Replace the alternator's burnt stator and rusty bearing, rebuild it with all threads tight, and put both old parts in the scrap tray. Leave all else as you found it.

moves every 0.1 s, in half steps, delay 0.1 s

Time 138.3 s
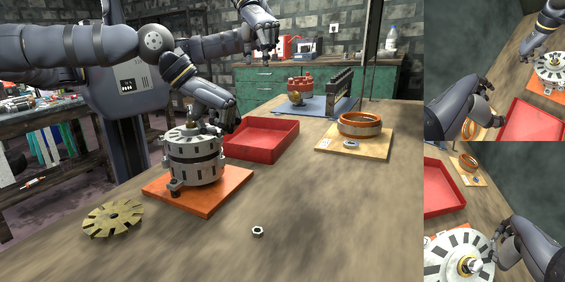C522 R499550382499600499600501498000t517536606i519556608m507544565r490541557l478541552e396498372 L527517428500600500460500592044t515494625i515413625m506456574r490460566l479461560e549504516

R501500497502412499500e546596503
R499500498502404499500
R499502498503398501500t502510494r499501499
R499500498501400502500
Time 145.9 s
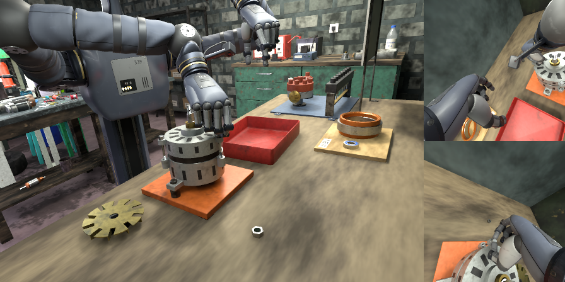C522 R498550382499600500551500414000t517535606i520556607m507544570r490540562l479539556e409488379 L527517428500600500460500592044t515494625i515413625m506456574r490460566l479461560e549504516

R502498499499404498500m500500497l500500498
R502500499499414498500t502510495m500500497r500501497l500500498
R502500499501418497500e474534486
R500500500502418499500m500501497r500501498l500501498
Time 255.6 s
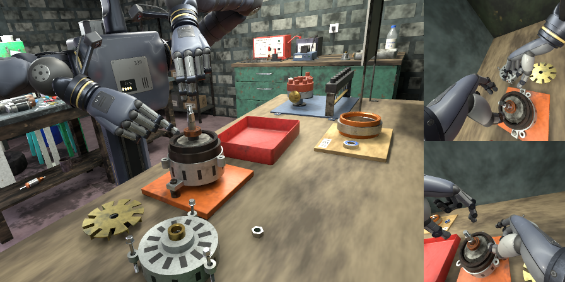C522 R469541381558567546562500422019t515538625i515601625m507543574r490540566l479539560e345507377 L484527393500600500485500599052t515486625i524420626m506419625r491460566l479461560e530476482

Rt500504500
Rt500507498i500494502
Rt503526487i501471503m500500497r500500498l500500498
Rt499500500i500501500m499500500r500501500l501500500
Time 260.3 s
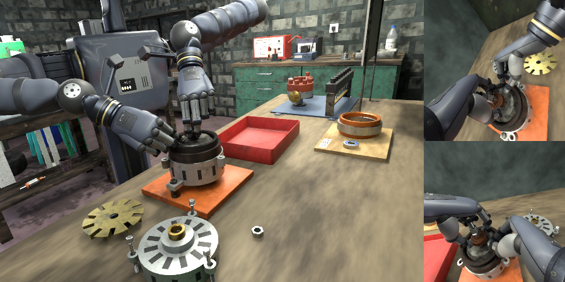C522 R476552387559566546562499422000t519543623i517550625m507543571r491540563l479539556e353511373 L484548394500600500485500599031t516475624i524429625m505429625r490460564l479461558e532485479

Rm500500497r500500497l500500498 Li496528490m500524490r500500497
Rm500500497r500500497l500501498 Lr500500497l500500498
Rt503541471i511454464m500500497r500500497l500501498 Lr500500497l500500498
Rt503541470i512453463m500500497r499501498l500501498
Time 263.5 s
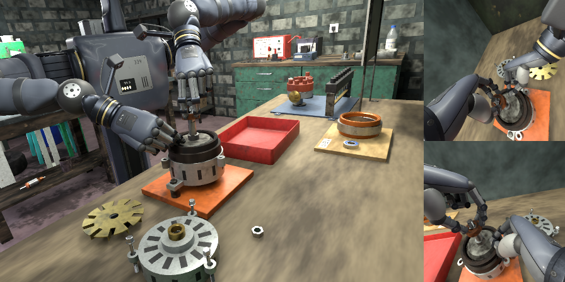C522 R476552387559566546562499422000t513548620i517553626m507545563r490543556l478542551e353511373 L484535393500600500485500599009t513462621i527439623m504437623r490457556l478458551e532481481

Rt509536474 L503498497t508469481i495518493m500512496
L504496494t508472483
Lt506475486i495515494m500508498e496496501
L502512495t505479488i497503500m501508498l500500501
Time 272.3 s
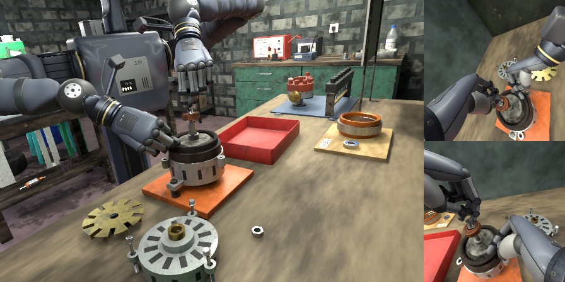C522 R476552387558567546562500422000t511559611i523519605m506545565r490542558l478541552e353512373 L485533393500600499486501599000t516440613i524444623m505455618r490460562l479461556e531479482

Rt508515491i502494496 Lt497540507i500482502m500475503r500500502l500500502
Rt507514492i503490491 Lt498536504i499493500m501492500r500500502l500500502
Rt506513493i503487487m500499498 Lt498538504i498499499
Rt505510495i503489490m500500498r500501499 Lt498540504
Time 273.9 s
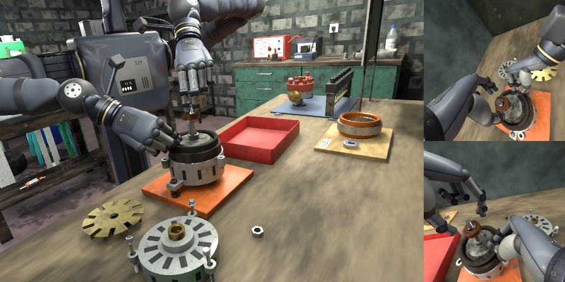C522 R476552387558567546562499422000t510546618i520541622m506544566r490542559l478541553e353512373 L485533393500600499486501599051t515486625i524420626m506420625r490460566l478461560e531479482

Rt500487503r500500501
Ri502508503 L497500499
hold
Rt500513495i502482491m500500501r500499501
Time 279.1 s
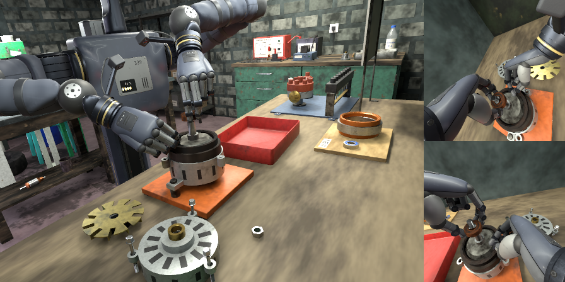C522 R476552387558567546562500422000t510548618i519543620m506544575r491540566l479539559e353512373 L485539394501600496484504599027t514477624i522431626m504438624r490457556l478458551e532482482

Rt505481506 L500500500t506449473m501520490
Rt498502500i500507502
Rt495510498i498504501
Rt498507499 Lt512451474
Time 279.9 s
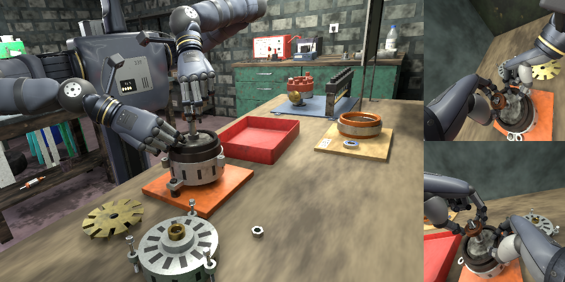C522 R476552388559567546562499422007t514530624i517561625m506544575r491540566l479539559e353512373 L485539394501600496484504599028t508477624i524431626m503437624r490457556l478458551e533482482

Rt501501500i495506500 Lt499502499i499496500m499497500
Ri496505501 Lt500504500i499496500m499496500
Lt504509501i499491500m501489501r500501502l500500503
Rt501506499i499499500m500500499 Lt506506501i500494500m503490501r500502506l500501504
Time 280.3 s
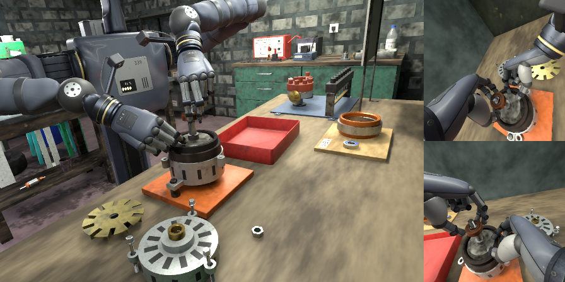C522 R476551388559567546562499422007t515531624i515562625m506544575r491540566l479539559e353512373 L485539394501600496484504599037t507481623i522426626m501432624r490457556l478458551e533482482

Rt502523492i503481493m500500497r500500498l500501498 Lt506502500i501499499r500501505l501503506
Rt504535484i506468484r500500497l501500497 Lt504499500m503497500r501503504l501502503
Rt503527487i505475487m500500497l501500497 Lm502499500r501502503l500500502
Rt499488504i498511504m500500502r499500502l500500502 Lr500501503l500500502
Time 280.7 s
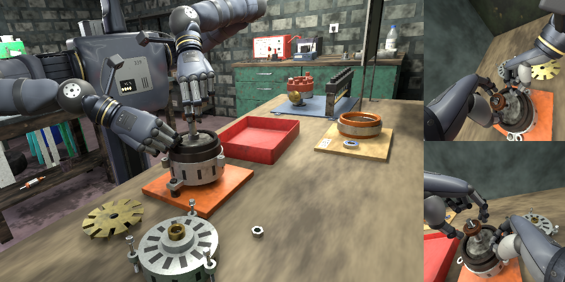C522 R475552387558567546562500422000t516543621i517552622m506544572r491540564l479539557e353512373 L485539394501600496484504599046t514484624i523423625m505423625r490460562l478460556e533482482

Rm500500502r500500502l500500502 Lm501500500
R503502501r500500502 Lr500499502l501501502
Rt500492502i498508502m500500501l500500501
Ri498508502 Lr500499501
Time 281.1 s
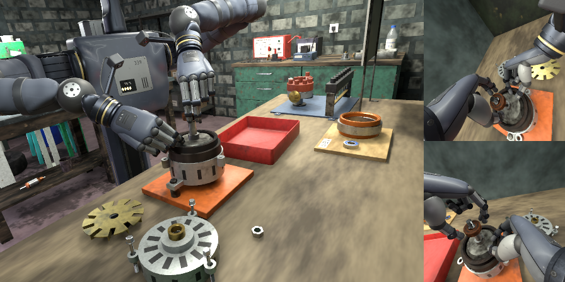C522 R476552387559567546562499422004t515532624i516557624m506544574r490540566l479539559e353512373 L485539394501600496484504599046t514484624i523423625m506423625r490460565l479461559e533482482

Rt500499500i498509502
Ri498510502 L502502499
Ri498510502 L504502501
Rt500501500
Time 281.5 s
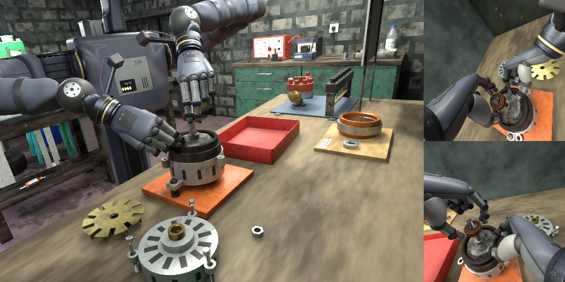C522 R476551388559567546562499422007t515530625i516560625m506544574r490540566l479539560e353512373 L485539394501600496484504599046t514484624i523423625m506423625r490460566l479461559e533482482

Ri498509502
hold
Ri498508502
hold
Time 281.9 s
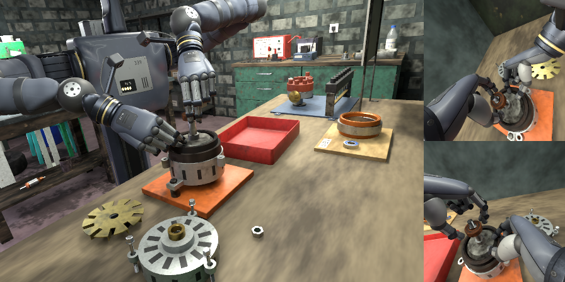C522 R476551388559566546562499422008t515531625i515563626m506544574r490540566l479539560e353512373 L485539394501600496484504599046t514484624i523423625m506423625r490460566l479461559e533482482

Ri498507501
hold
hold
Ri498505501
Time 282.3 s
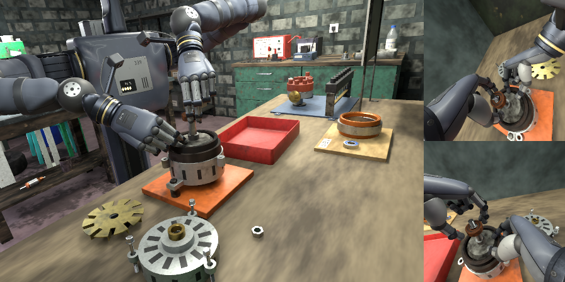C522 R476551388559566546562499422008t515531625i515565626m506544574r490540566l479539560e353512373 L485539394501600496484504599046t514484624i523423625m506423625r490460566l479461559e533482482

Ri498504501
R501510497i498503500 L499500498
R503516497 L492502496496502501500
R502518495 L490502495494502500500t501495500i500504500m500505500
R503518497i499503500
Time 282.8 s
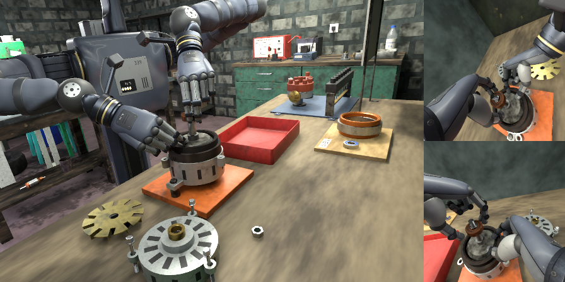C522 R476551387559566546562498422009t515530625i515564626m506544574r490540566l479539560e353512373 L485539394501600495485505599046t514484624i523423625m506423625r490460566l479461559e533482482

Li500504500m500505500
Rt499501499 Lt500497500i500504500m501500500
Ri499501501 Lt500501500i500504500m500499500
Rt498503499i499501500 Li500504500
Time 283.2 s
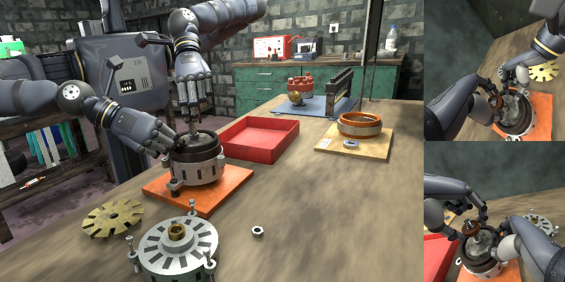C522 R476552387559566546562499422011t516529625i515565625m506544574r490540566l479539560e353513373 L484539393501600493485507599038t515481624i523428625m506428625r490460566l479461559e533482482

Rt499510498i501493498m500500499r500501499l500500499 Li500504500
Rm500500498r500501498l500500498 Li500504500
Rm500500497r500500498 Li500504500
R505510502501500502500i501494499r500500498l500500498 Lt500494500i500501500m500503500
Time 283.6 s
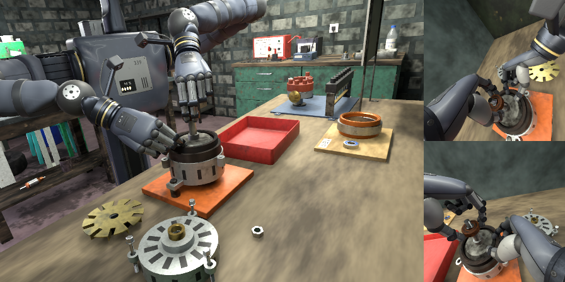C522 R475552387559566546562499422008t516530624i515563625m506544573r490541565l479539559e353513373 L484539393501600493485507599038t515482624i523433625m506427625r490460566l479461559e533482482

Rt499509498i501495499m500500498r500500498 Lt502479496i499507498m500509497r500500498l500500498
Rt499509497i501494498m500500498r500501498l500501498 Lt502475494i499510497m500511496r500500497
Rt500509497i501493498m500500497r500501498 Lt502475493i499512496m500509496r500500497l501500497
Rt500509497i501493498m500500497r499500497l501501498 Lt502471491i498514495m499512496r500500497
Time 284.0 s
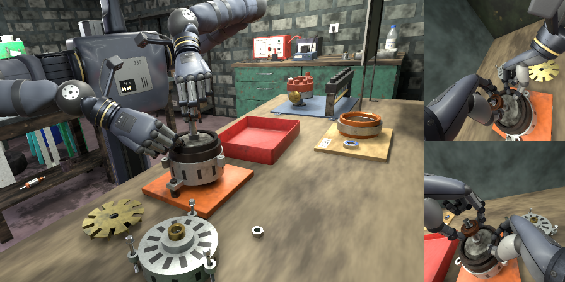C522 R475552386558567546562500422002t517534624i516559624m506544570r490541562l478539556e353512373 L484539393501600493485507599032t515479624i524433625m506430624r490460564l479461558e533482482

Rt500509497i501493498m500500497r499500497l501501498 Lt503466488i498517494m499514495r500500497l501499498
Rt499506499i500496499m500500497l500501498 Lt504462485i497519493m499516494r500500497l500500498
Rt499502500i500499500m500500497r500501497l500501498 Lt504457482i497521492m500518493r500500497l500500498
Rt499498501i499502501m500500497 L504500499t505454478i497523490m500520491l500500498
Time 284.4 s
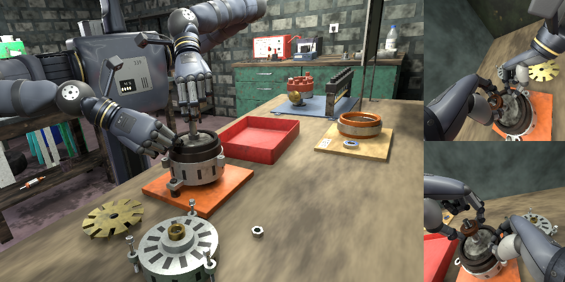C522 R475553386559567546562500422000t516539622i516556623m507544567r490541559l479541554e353512373 L484539393501600493485507599030t515478624i524434625m505431624r490460560l479460555e533482482

R510508509t499496501m500500499r500501499 L508500499r500499498l500499498
R512508510i499503501m500500502r500500501l501499501 Ll500499498
Rt499495501i499504501m500500503r500500503l501499502 L508500499i495523491r499499498
R510510511m500499504r500499503l501499503
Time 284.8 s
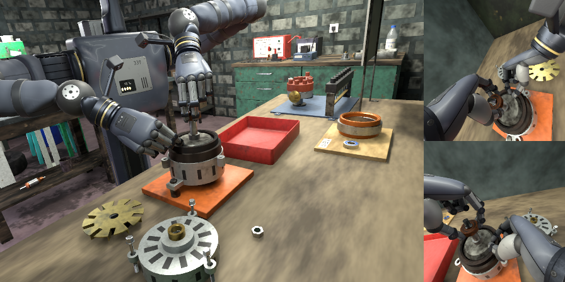C522 R476552386559567546562500421000t516539622i516556624m507544565r490542558l478541553e353512373 L484539393501600493485507599029t516477624i525435624m506431624r491459558l479460552e533482482

Rt500494502m500499503r500499503
Ri500503501m500500503l500499502 Lr500498499l500499499
Rr500500502 Lt502470490i499515495m500513495r500499500
R506510506m499500502r500500502l500500502 Lt500495499i500503499m500502499r500501500l500500501
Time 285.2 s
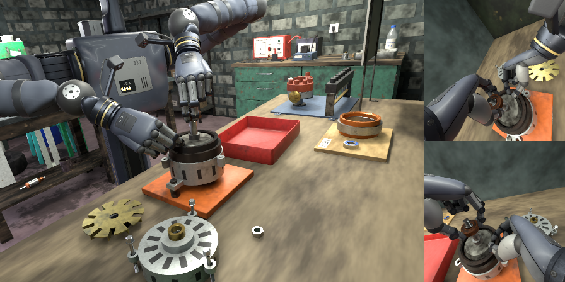C522 R476552386559567546562500421000t515539622i516559624m507543569r490541562l479540556e353513373 L484539393501600493486507599030t516477624i523434625m506431624r490458556l478459551e533483482

R506510504 Lt500501500i500499500m500499500l500501501
Rt499493502i499501500m500500502 Lt500501500i499497500m500497500
Rt499492502i499502501m500500502r500500502l500500502 Lt500502499i499496500m500496500
Rt498491503i499503501m500500502 Lt499505499i500494500m500494500r500500501l501500501
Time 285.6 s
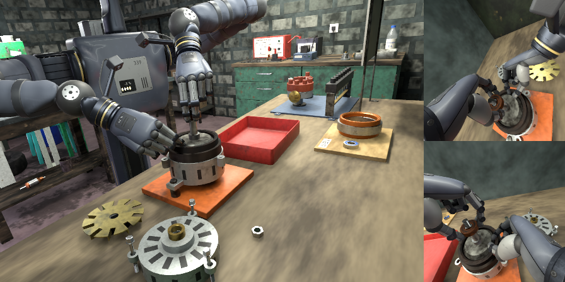C522 R475552386559567546562500422000t516538622i516561625m506543571r490541563l479540558e353512373 L484539393501600493485507599035t516481624i524432625m506430624r490459557l478459552e533483483

Rt498491503m500500502r500500502 Lt499509500i500489501m500489501r500500504l501502503
R506510504t498492502i499503500l501499501 Lm500492501r500501504l501501505
Rt498492501 Lt499502501i500494500m501497501r500500506
Lr500500504l501501503
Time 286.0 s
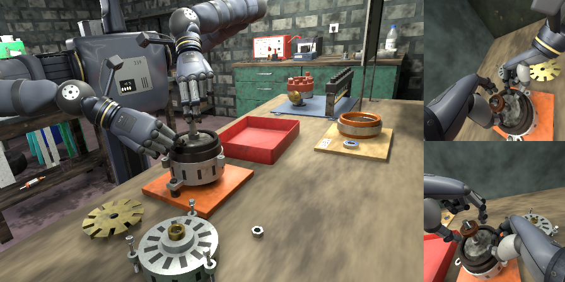C522 R476552386558567547562500422004t516533624i516562625m506543574r490541566l479539560e353512373 L485539393501600493485507599054t515489624i523422626m506419625r490460560l479461555e533483483

Rt498492502i499503501 L500502500503500501500t500497500r500499503l500500502
Rt498492502i499504501 L498502501504500501500t500496500i500503500m500503500r500500503l500500503
Lt500495500i500505500m500505500
Ri499504501 Lt500495500m500505500
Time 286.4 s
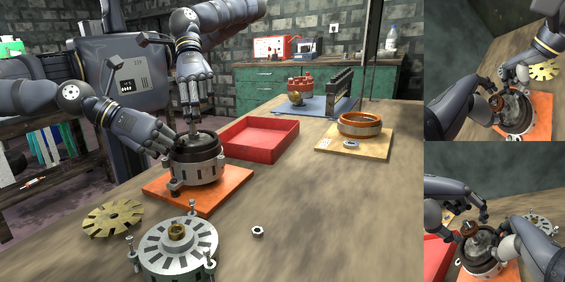C522 R476552386558567547562500422006t516532624i515562625m506543574r490541566l479539560e353512373 L484540394501600495485505599052t515487624i523420625m507420625r490460565l479461559e533482482

Lt500495500i500505500m500505500
Rt497494501i499504501 Lt500496500i500505500m500505500
Lt500496500i500505500m500505500
Lt500501500i500505500m500505500
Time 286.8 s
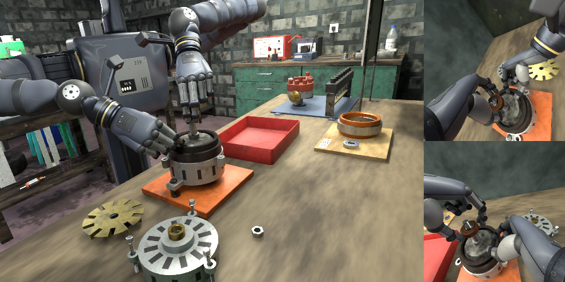C522 R476552386558567547562500422008t516530625i515563626m506543574r490541566l479539560e353512373 L484539394501600495485505599040t515482625i523427625m506427625r490460566l479461560e533482482

Li500505500m500505500
Li500505500m500501500
Rt497495500i499503500 Li500502500
Rt496496500 Lt501483497i499506498m499508497r500500499l500500499
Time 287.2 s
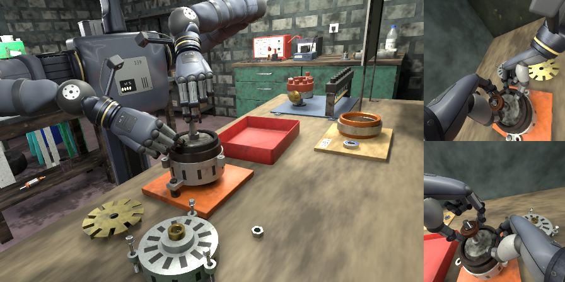C522 R476552386558567547562500422009t516529625i515563626m506543574r490541566l479539560e353512373 L484539393501600495485505599036t515483625i523433626m507431626r490460566l479461560e533482482

Rt496497500 Lt503467491i498514496m499516494r500500497l501500497
Rt496498500 Lt503468491i498515495
Rt498504499i500497499l500500499 Lt503465488i498517494m500517493r500500497l501499497
Rt500508498i501493498m500500498r500500498l500501498 Lt504461486i498520493m499519492r500500497l501500497
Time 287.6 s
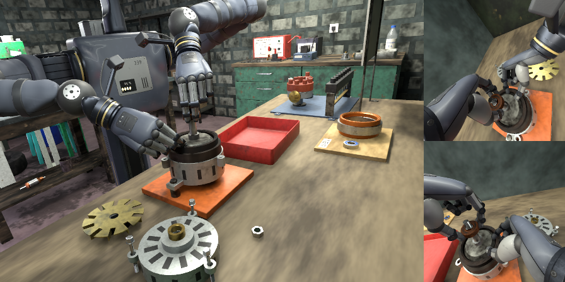C522 R476552386558567546562500422010t516528625i515563625m506543574r490541566l479539560e353512373 L484539394501600495485505599031t515479624i523434625m506432625r490460563l479461557e533482482

Rm500500497r500500497 Lt503466488i498517494m499517492r500500497l500500498
Rt500508498l500500498 Lr500500497l500500498
Rm500500498 Lm501517493r500500497l500500498
Rr500500499l500500499 L504496499504500501500
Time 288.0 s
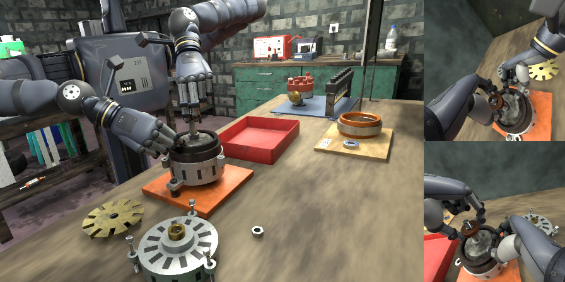C522 R476552386559567546562500422009t516529624i516563625m506544571r490541563l479539558e353512373 L484540394501600495485505599031t515479624i524434625m505433625r490460560l479460554e533482482

L504490499510500503500r500499498l500499498
L502484499510500503500t504464487i497518493m499518492
L502478499507500502500t505459484i496520492m499520491
Rt499508498i501496499 L500472500504500501500t505455480i496523491m499522489r499499499l500499499
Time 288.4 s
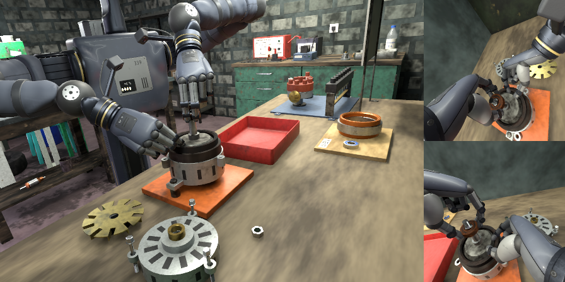C522 R476553386558566547562500422005t517531624i516558624m507544570r490541563l478540557e353512373 L484539393500600501485499599031t515479624i525434625m506432625r490459558l479460552e532482481

Rt499508498i501496499m500500499r500500499l501500499 L500468500503500501500t506454478i496524490m499524488
Rt499509498i501495499 L501476502t506452477i496526489m498526488r500499499l500499499
Rt499508498i500494498m500500498r500501498l500501498 L504496501t503471484i498514495m497519492r500499499
Rt499509498i500494498m500500497 L509504501t502477488m498513495r500498499
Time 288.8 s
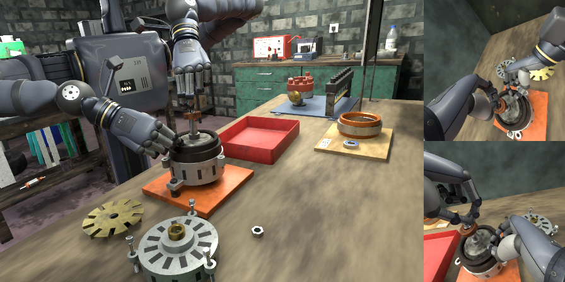C522 R475553386559567546562500422000t517535623i517555623m507544570r490541562l479540556e353512373 L483534393499600502485498599000t517452616i522445621m506449619r490458556l478458551e531480481

Rt499510497m500500497r500501497l500501498 Lt503482490m500510496
Rt499506499i500501501m500500497l500501498
Rt497493502i498512504m500500503r500499503l500499503 Lt504484489
Rt497491502 Lt502489493i495511495m500507496
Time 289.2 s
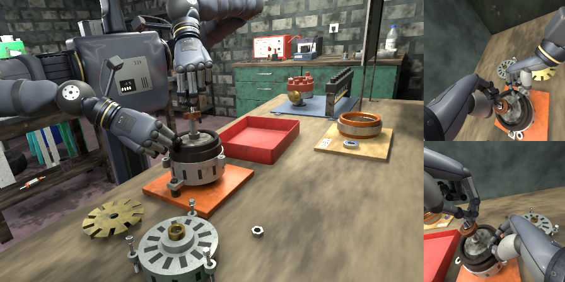C522 R475553387558567547562500422000t517537623i517551622m507544566r490542559l478541554e353512373 L484533393499600502485497599000t517447616i525448623m505451620r490457556l478458551e531480481

Rt497491502i498514503l500499503 Lt501495497i496508496m500503498
Rt497492502i499509502m500500502r500500502l500500502 Lt498515509i499498503m500491506r500503510l501503509
R503500501t497492502i498509502m500500502r500500502 L503500501500500500500t498513508i501498503m500490506
Rt497492501m500500502 Li501501501m500491505
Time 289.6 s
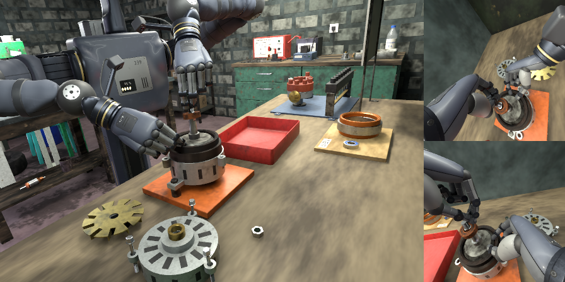C522 R476552387558567547563500422006t516532624i516562625m507544571r490540564l478540558e353512373 L484533393499600503485497599000t517449619i524443626m506449622r490459561l479461556e531480481

Rm500500502r500500502l501500501 Lt497508504i500506500
Rm499500502 Lt498506503
Lt498505502
Rt497498501i498504500m500500501l500499501 Lt499503500i498507498m500503499
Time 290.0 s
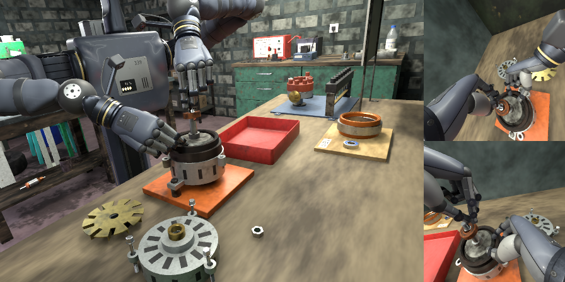C522 R476552387558567547563500422011t515528625i515564626m506543573r490540566l479540559e353512373 L484532393499600502485498599000t516454622i525446627m506442625r490460566l479461560e531480481

Rm500500501 Lt501492497i497511496m500508497r500500498l500500498
R494500496t497499500 L501508502502496499500t501497499i498506497m500504498
R491492493t498500500i499503500 L501506502500492500500t500513502i501491501m500491501r500500499l500500499
R488488490i499502500 L501504502500488500500t499529502i502477501m500478501r500500502l500500501
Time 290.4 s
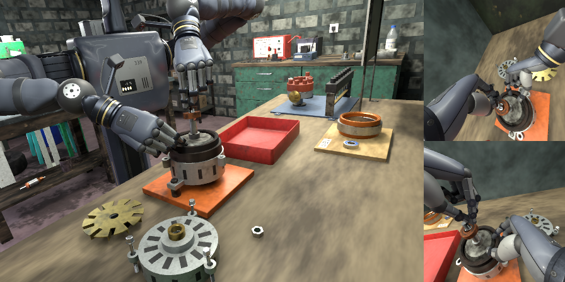C522 R476552387558567547563500422011t515528625i515565626m506544574r490540566l479539560e353512373 L484532393499600502483498599000t516453621i524447626m506445624r490460564l479461558e530480481

R486486490t498501500i499501500 L501502502502486499500t499533503i501478501m500477501
R490488495t498501499i499500500 L499504504502488499500t498535503i499482499
Rt500502499i500498499 L499506509502488499500t498535503
Rt502502500i501497500 L500506506499486498500t499518501
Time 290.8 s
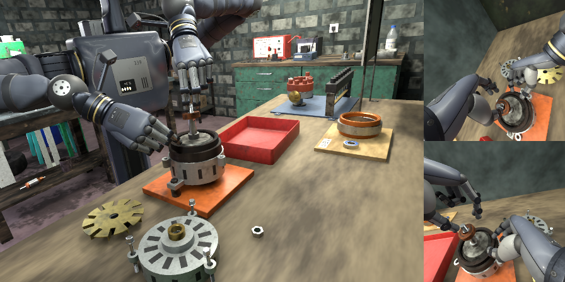C522 R473549385558567546562500422011t513529625i515566626m506544574r490540566l479539560e350511374 L484532393499600502474498597046t515484624i525423627m506421626r490460566l478461559e529478480

Rt502501500i500498500 L500498500499486498500t500499500i499499499
R499500498 L499498498500488500500t500492501
Ri500499500 L500498500500488500500
L501496502500488500500
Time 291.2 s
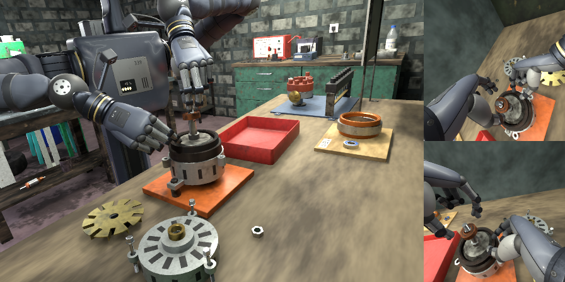C522 R473549385558567547562500422008t515531624i515563626m506544574r490540566l479539560e350510374 L484532393499600502465498594052t515488625i524421625m506420626r490460566l478461559e527477479

L501496502499488498500
L501498502499488498500
L498498501500488500500
L498498501500486500500
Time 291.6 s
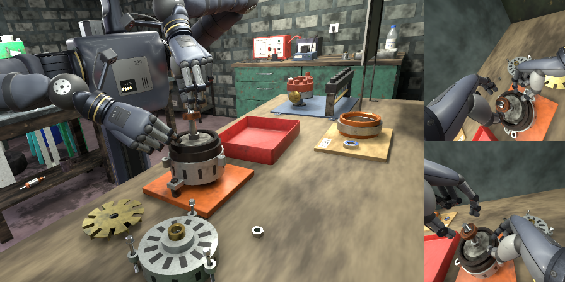C522 R473549385558567546562500422008t515531624i515563626m506544574r490540566l479539560e350510374 L484531393500600501456499590050t515486625i524421625m506420626r490460566l478461559e526475478

L498496501500486500500
L501496502499488498500e488486496
L501496502499488498500
L498498501500490500500
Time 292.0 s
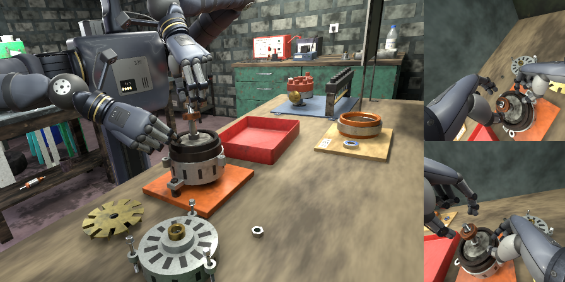C522 R473549385558567546562500422008t515531624i515563626m506544574r490540566l479539560e350510374 L484531394500600501447500585050t515486625i524421625m506420626r490460566l478461559e524473477

hold
hold
hold
hold
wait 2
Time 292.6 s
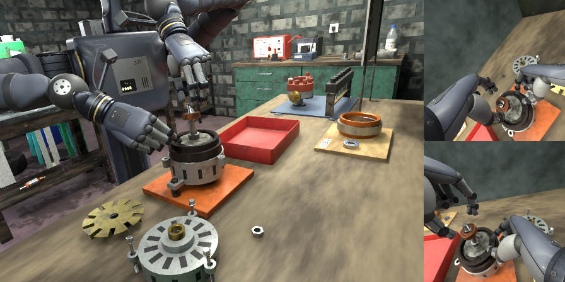C522 R473549385558567546562500422008t515531624i515563626m506544574r490540566l479539560e350510374 L484530394500600501445499583050t515486625i524421625m506420626r490460566l478461559e522472476

L499500503
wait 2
L500498500
Lt501501500i500498501m500502499
Lt500507501i498491502m499514493
Lt500516500i495482500m499529477
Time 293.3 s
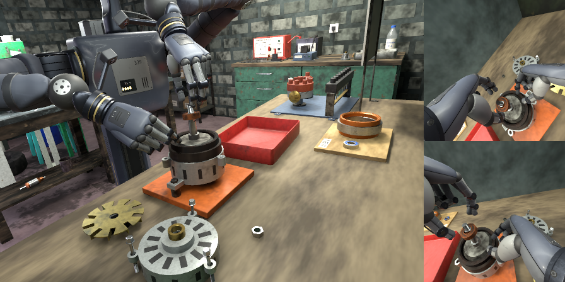C522 R473549385558567546562500422008t515531624i515563626m506544574r490540566l479539560e350510374 L484530394500600501445499583051t515486625i524420626m506421625r490460566l478461559e522472476

Lt500522499i494479498m500531460
Lt501519498i494484497m501518463
Lt500511498m501506476
hold
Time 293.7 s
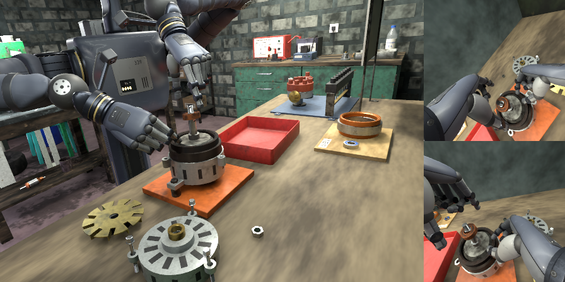C522 R473549385558567546562500422008t515531624i515563626m506544574r490540566l479539560e350510374 L484530394500600501445499583067t515508624i517397625m506455586r490460566l478461559e522472476

Lm500501495
Lt500499500i499501500
R503500503 L500504500t500491501i499509501
R510500509 L501508502497500499500t500485501i500512501
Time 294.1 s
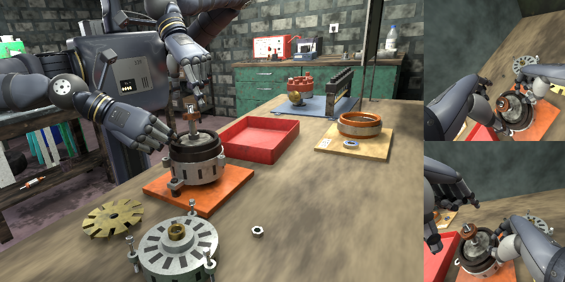C522 R473549385558567546562500422008t515531624i515563626m506544574r490540566l479539560e350510374 L484530394500600501445499583071t515512623i515395624m506456575r490460566l478461559e522472476

R516500514 L503510501495500498500t500491501i500508501
R516500514 L505510502495500498500t500485501i500514501m500500498r500500499l501499499
R514502514 L503512503t500497500i500505499m500499500r500500501l501500500
R513504512 L501512502497500499500t500492500i500506500m501500500r500500499
